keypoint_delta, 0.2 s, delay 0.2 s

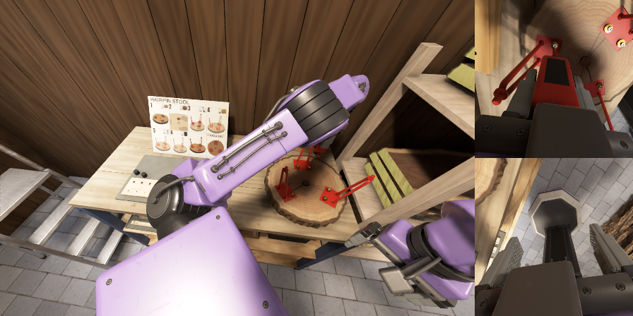R 283 388 47, 0 100 0, 53 0 -85, 94. L 347 439 474, 0 100 0, -11 0 -99, 46. Base. Head 58 49. Camera 664, 0 75 66, 100 0 0

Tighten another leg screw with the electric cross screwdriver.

R499500499 L454479505497500510504501489 B500500500
